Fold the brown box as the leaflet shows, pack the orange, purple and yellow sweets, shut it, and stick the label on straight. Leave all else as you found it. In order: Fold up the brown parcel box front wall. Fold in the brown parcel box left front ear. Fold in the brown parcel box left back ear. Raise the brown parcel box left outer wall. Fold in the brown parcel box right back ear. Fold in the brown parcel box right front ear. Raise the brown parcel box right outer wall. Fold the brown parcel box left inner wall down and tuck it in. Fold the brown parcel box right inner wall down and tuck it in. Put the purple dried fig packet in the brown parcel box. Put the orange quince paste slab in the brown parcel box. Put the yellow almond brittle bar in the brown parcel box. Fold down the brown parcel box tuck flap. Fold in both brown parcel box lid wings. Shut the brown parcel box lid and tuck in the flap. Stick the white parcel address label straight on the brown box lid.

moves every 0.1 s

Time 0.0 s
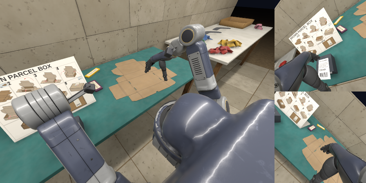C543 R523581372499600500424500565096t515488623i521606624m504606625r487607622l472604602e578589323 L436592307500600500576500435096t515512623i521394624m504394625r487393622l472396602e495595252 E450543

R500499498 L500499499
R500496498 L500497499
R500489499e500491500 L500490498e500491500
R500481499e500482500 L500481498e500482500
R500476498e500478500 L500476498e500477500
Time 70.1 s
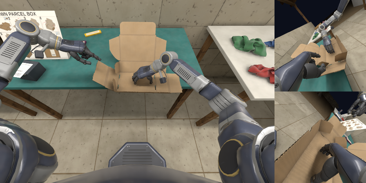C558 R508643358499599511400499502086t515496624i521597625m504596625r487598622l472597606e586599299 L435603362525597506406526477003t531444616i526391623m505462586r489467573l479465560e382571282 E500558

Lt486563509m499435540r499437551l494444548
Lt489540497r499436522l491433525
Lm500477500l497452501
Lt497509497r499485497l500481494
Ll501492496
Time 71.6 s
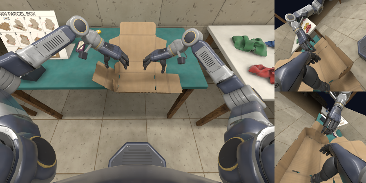C558 R524616361489599500404489524085t515496625i521596625m504596625r487598622l472597606e595590297 L474610358500599511400500503084t515503625i521404625m504403625r488402622l472403606e394563299 E500558

R538493510493515508500 L539527497500500500500
R539499510493514508500e511504486 L531534498
R539502510492514508500e510501487 L523540499
R539503510492515508500 L515543499
R538503510493515507500 L510542498
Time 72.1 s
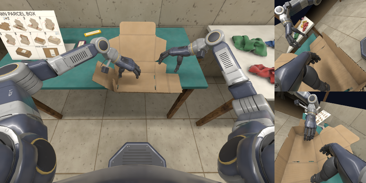C559 R545616367472596491417481552085t515496625i521596625m504596625r487598622l472597606e601592290 L487630358500599510400500503085t515503625i521404625m504403625r488402622l472403606e403571305 E500558

R538502510493515507500 L505536499e508520500
R537502510493514507500 L501530499e506516499
R531502508494511506500 L499523499e505513499
R523501506496509505500 L499518498e504510499
R512500502498505502500 L499513499
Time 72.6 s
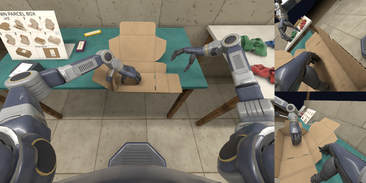C558 R560617371460591488432479570085t515496625i521596625m504596625r487598622l472597606e604593286 L488643358501599510400500503084t515503625i521404625m504403625r488402622l472403606e406580305 E500558

R503500500 L499511499
Lt500499500i500498501
hold
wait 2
Li500497499
Lt501498500i500496499
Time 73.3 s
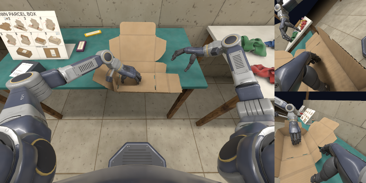C558 R561617372460591488432479571085t515496625i521596625m504596625r487598622l472597606e604593287 L488643359502599511400502503085t515504624i521405626m504403625r488402622l472403606e406581306 E500558

hold
R499499501 Li501495499
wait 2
Li500495499
Rt507504501i500504499m500501500 Lt500498501
Rt534522500i501517494m500510500r500504499l499501500 Li500495498
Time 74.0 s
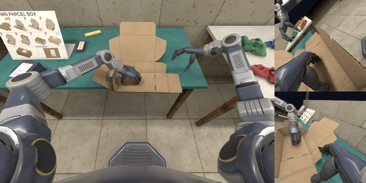C558 R561617372460591488432479571085t515496625i521596625m504597625r487598622l472597606e604593288 L488643359502599511400501502085t515504624i521404626m504403625r488402622l472403606e406581306 E500558

Rt555551486i503530486m500529496r499515496l497506497 Lt500497501
Rt551575467i505538477m500541489r497532488l493514491 L499511499
Rt517583453i504526482m500539483r496539481l490520485
Rt489562461i502514489m500528481r496530481l491520483
Ri501508492m500511491r498510492l494512488 Lt500494501i500503501m499498501
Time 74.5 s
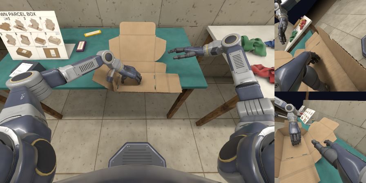C558 R561617372460591488432479571036t572590582i526637603m504645610r484639604l463615594e604593287 L489643359501599511400500502088t515505624i521399624m504404624r488402622l472403606e406580306 E500558

Rt487510496i501504496m500501499r499502497
Rt494498506i501494506m500473517r500488509l499500499 Lt501493501i500504501
Rt491489513i502485514m501418512r503441518l503474515 Li500505502m499497502
Rt484483515i502472520m501396471r507402489l512432508
Rt478482513m501421444r507413450l517420476 Lt501492501i500506502
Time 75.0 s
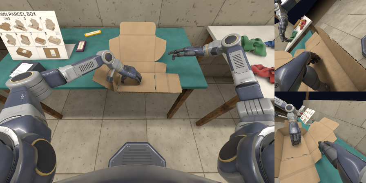C558 R561617372460591488432479571000t550592589i528627612m505570619r485582620l466593603e604593288 L489643359501599511400501502088t515505624i521400625m504404625r488402622l472403606e406580306 E500558

Rt483488506r505455440l511445454 Li500506501
Rt490493502i500493503l507482460 Li500506501m499497501
Rt496498499m500500493l503500482 Lt501492502i500506501
Rt499498500m500501495r500501497l502500494 Lt501491502i500506501m499496501
R500504501498502501500l501500497
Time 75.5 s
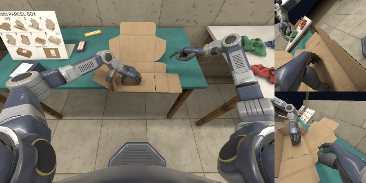C558 R561617372460591488432479571000t533580594i529610621m505539566r490537560l478537556e604593288 L489643359501599511400501502087t515505624i521402625m504404625r488402622l472403606e406580306 E500558

R501510502497505502500m500501498 Li500507501
R502516504495508504500 Lt501491501
R504521505493511505500 Lm499496501
R504523505493512505500 Lt501490501m499495501
R504523505493512505500
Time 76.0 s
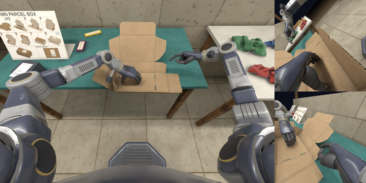C558 R562625374451586487446482582000t533578595i529610621m505540564r490538559l478537555e602597286 L488643359501599511400501503086t515504624i521403625m504404626r488402622l472403606e406580306 E500558

R503523505492512505500e497508496
R503523505492512505500e497507497
R501523506493511505500e495508497 Li501506501
R496523505494509504500e494508498 Lm499496500
R488521505497506502500
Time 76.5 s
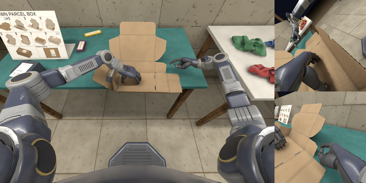C558 R562637377441579486466491593000t533578595i529610621m505540564r490538559l478537555e599601284 L488643359501599511400501502085t515504624i521403625m504403626r488402622l472403606e406580306 E500558

R480519505499503501500 Lt502490501
R478513501
R483505496 Lt501489501m500499500
R490496487
R496489478 Lm501501500
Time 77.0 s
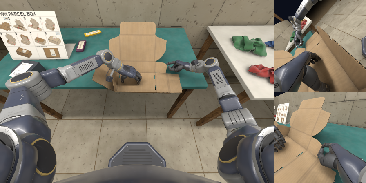C558 R554642376440579487468491594000t533578595i529610621m505540564r490538559l478537555e597606281 L488643359501599511400501502087t515504624i521403625m503400626r488402622l472403606e406580305 E500558

R498488472 Li500506501
R497490470e507509473 Lm501502500
R492494471 Lm501502500
R487496472 Lt501488502m501503500
R483499476
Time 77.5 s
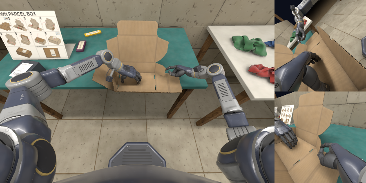C558 R550637360440579488469491594000t533578595i529611621m505540564r490538559l478537555e598612267 L488643359501599511400501502087t515504624i521403625m504401626r488402622l472403606e406580306 E500558

R482500482 Li499506501m500503500
R483501490501497499500i501498501
R488502497504494497500
R491503501507491495500
R493504504510489494500i500498501 Lt501488502
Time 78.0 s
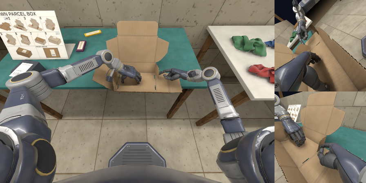C558 R543638356444582488461487591000t533578595i529610621m505540564r490538559l478537555e596615264 L488643359501599511400501503085t515504624i521403625m504403625r488402622l472403606e406580306 E500558

R494505506511487493500
R496505507511487493500e503493512 Lt501487501m500502499
R496505507510488493500
R495505507510489494500i500501500 Lt501494501i500504501m500501500
R493505506509490495500 Lt500492501
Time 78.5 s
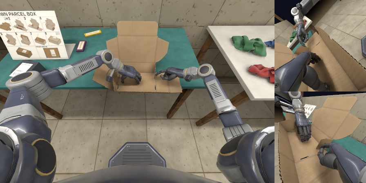C558 R541641359457590494439476576000t533578595i529608622m505540564r490538559l478537555e597612270 L488643359501599511400501503084t515503624i521403625m504405625r488402622l472403606e407580306 E500558

R491505506506493496500i500501499 Lt500494501i500503501
R486506508503497498500 Lt500496500i500502500
R480507512501499499500i501502499 Lm500499500
R479507514 Lt501497500i500501500
R483504515
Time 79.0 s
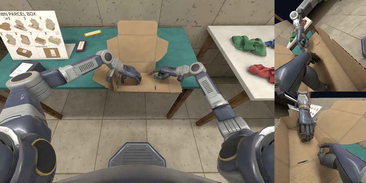C558 R533644365461592496433474570000t533578595i529610622m505540564r490538559l478537555e594612277 L489643359501599511400501502085t514504624i521403625m504404625r488402622l472403606e406580306 E500558

R490502511
R496501505 Lt500497501
hold
Lt500498501
Ri499501499
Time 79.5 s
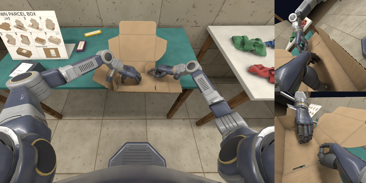C558 R530645367461592496433474570000t533578595i530610621m505540564r490538559l478537555e592611280 L489643359501599511400501503085t514504624i520404625m504404625r488402622l472403606e406580306 E500558

R500500499
R506497495 Li501500500
R514494490i499500500e509499489
R523490488e512498486
R529488489e512497487
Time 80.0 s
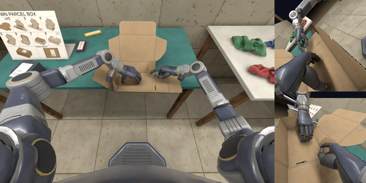C558 R534643364461592497433474570000t533578595i529611621m505540564r490538559l478537555e595611276 L489643359501599511400501502085t515504624i521404625m504404625r488402622l472403606e407580306 E500558

R533488497e511494494
R534489504e510491501
R534492508500499500500i501499500e509489505
R534494507501498500500e508490505
R530494494505493500500e507495496
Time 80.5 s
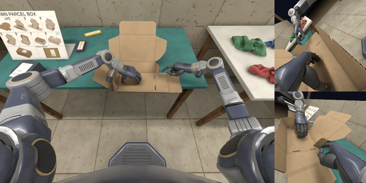C558 R554637365461592497433473569000t533578595i529610621m505540564r490538559l478537555e601607275 L489643359501599511400501502085t515505624i521404625m504404625r488402622l472403606e406580306 E500558

R526494479508488500500e507501486
R524494471509486500500e507503482
R523494468510485500500e506503481
R518495466510485500500e503505479
R511496463510485501500e500507477
